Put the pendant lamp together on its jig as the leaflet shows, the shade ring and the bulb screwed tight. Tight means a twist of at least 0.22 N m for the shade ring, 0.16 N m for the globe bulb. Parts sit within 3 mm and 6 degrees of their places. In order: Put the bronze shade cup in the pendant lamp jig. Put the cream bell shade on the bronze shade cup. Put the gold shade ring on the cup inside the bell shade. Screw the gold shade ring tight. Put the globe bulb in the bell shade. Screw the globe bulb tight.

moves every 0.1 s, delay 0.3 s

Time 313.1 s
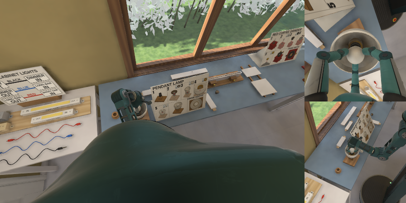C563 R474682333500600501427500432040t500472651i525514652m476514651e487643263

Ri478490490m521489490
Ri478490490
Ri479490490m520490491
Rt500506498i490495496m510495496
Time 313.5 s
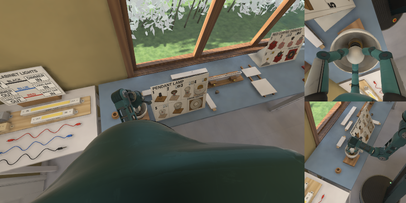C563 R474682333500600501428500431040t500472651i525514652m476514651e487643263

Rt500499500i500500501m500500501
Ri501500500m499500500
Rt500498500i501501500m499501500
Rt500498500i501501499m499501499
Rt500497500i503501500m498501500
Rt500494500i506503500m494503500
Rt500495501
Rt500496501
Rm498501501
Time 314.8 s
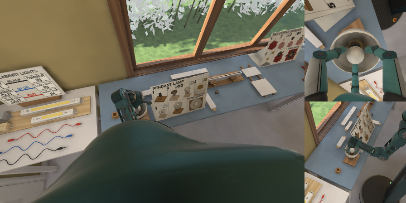C563 R474682333500600501427500432057t500463652i532519652m468519652e487643263

R500479500500497500500
R500466500500493500500t500499500
R501456500500490500500
R501451500500489500500
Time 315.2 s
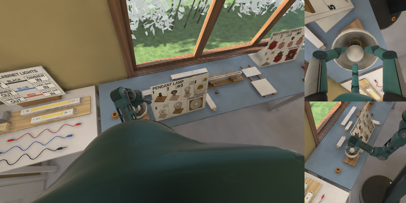C563 R474679333500600500425500434058t500463652i532519652m467519653e487642264

R500453500500488500500
R500458501499489500500
R500472501499492500500
R500487501500496500500
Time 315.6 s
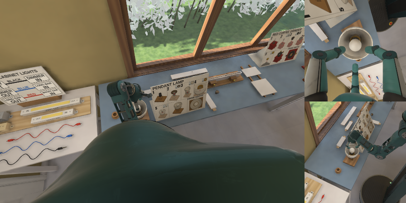C563 R474661333500600500434500424058t500463652i532519652m467519653e485641269

hold
hold
hold
hold
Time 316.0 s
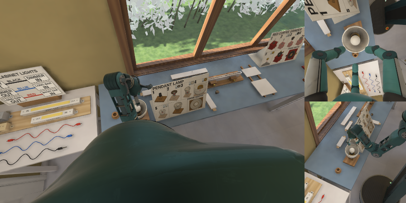C563 R474649333500600500444500417058t500462652i532519652m467519653e483638275

hold
R499501500
hold
hold
hold
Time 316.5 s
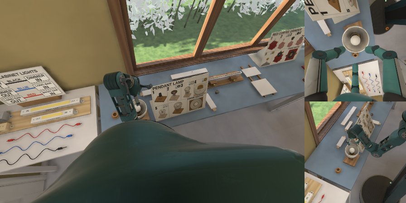C563 R474649333500600500444500417058t500462652i532519652m467519653e482638276

hold
hold
hold
hold
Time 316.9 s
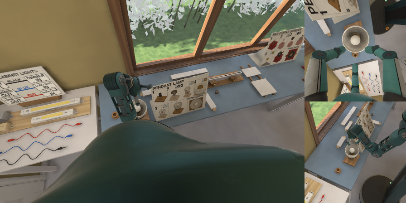C563 R474649333500600500444500417058t500462652i532519652m467519653e482638275

hold
hold
hold
hold
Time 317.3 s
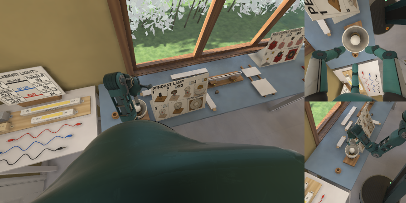C563 R474649333500600500444500417058t500462652i532519652m467519653e482638275

done
